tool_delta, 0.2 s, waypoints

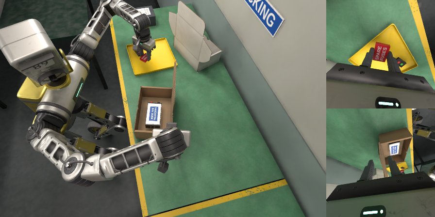R 31 641 269, 4 88 47, -100 1 6, 40. L -91 774 775, 1 100 0, -82 0 57, 36. Base. Camera 881, 0 86 50, 100 -1 0

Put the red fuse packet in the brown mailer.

R500501500 L590430473499500463499 B500500500
